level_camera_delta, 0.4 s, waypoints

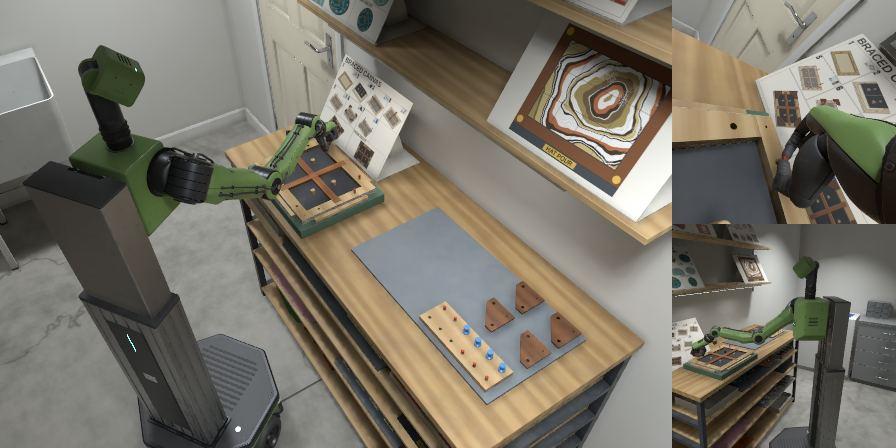R -93 1235 1674, 24 97 4, 26 -10 96, 0, tips 19 37 105, 19 54 107, 7 45 63, -10 43 56. Base. Camera 1294, -4 70 72, 100 6 0

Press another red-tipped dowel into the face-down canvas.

R499501499499500500501t502517490i504482488m500500500r500500500 B500500500
